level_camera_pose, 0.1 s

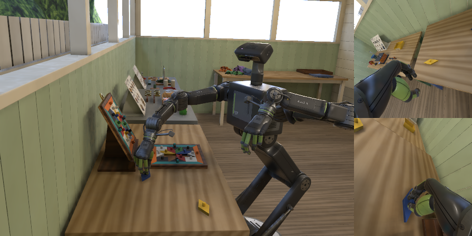R -121 638 1342, 0 100 0, -37 0 -93, 6, tips 15 35 124, 24 54 125, 6 58 125, -10 40 63, -21 39 57. L 300 442 1154, -1 100 0, 70 0 72, 31, tips 15 -24 124, 24 -70 125, 6 -70 125, -10 -40 66, -21 -39 59. Base. Camera 666, 1 27 96, 100 -3 0
R470660585500600500463500407006t500500500i500500500m500500500r500500500l500500500 L575610539499600500570500572031t500500500i500500500m500500500r500500500l500500500 B500500500

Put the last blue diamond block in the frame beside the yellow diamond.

R470659586500600500463500407000t501508498i499495498m500496498r500500498l501500498 Ll500500499
